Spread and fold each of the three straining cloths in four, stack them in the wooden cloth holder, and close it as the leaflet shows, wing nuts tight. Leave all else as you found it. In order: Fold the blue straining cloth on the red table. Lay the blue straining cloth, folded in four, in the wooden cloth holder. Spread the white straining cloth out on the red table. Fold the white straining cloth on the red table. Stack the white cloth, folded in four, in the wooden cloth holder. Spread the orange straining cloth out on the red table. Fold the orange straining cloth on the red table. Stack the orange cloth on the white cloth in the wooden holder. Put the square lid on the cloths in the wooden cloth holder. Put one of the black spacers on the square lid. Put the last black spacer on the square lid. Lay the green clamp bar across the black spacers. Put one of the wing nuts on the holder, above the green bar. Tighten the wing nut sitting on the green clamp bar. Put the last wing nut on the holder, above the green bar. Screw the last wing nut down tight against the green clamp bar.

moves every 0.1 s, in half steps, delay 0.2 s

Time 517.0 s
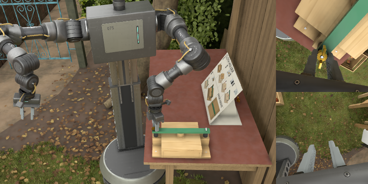C536 R358709497474596495405473481031e334621538 L511761525500600500527500404021e558653526

L499500501500598500500e506510503
L499500501501596501500
L499500501501596501500
L499500501500594500500
L499500501500580500500
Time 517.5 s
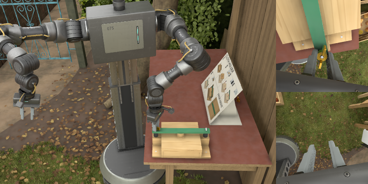C536 R358709497474596495405474481031e334621538 L511761525500600500445500417021e558653526

L499500501500558500500
L499500501500532500500
hold
hold
hold
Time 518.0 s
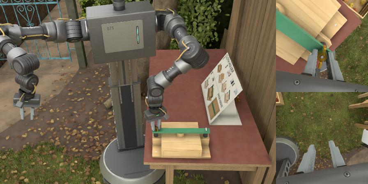C536 R358709498474596495405473481031e334621538 L511761525500600500407500463021e556650525

L499500501500498500535
hold
hold
hold
hold
L503500500
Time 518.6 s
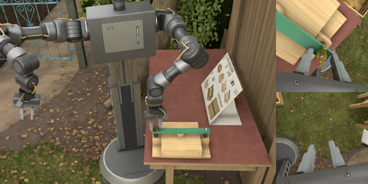C536 R357709498474596495405474481031e334621538 L510761525500600500407500464046e556650525

L503500500500488500500
L501500501500468500500
L500500500500438500500
L500500500500410500500e509510503
L500500500500394500500
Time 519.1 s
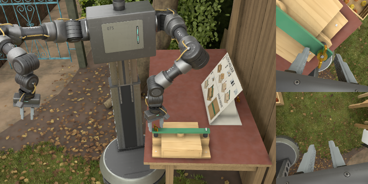C536 R357709498474596495405474481031e334621538 L511761525500600500411500455056e557651525

L500500500500388500500
L500500500500388500500
L500500500500388500500
L500500500500386500500
L500500500500388500500
